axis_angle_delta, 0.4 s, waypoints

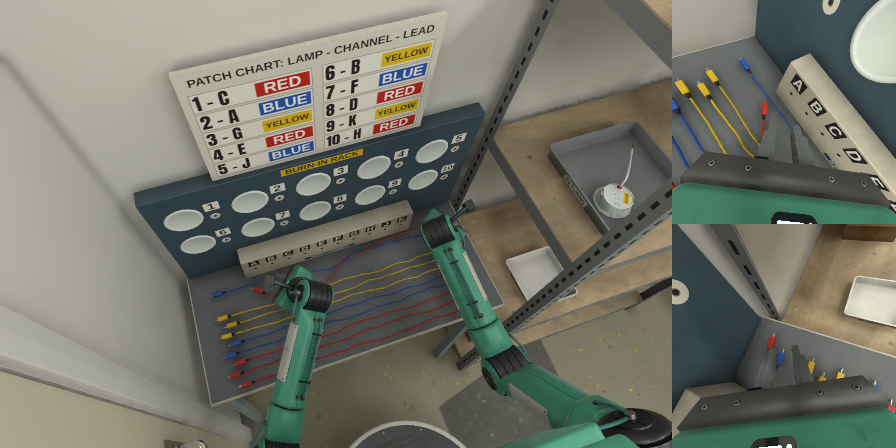R 702 -317 873, 38 -51 -77, -86 -51 -9, 23. L 685 209 873, 59 35 -73, 67 -72 20, 21. Base. Camera 211 208 2031, 45 -16 -88, -32 -95 1

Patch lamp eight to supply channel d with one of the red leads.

right position: 4.8 -0.6 -4.7; rotation: 0.40 0.32 -0.86 14.6; gripper: 2.3
left position: 2.0 4.4 -4.6; rotation: 0.50 0.74 0.45 12.2
base: 0.0 0.0 0.0
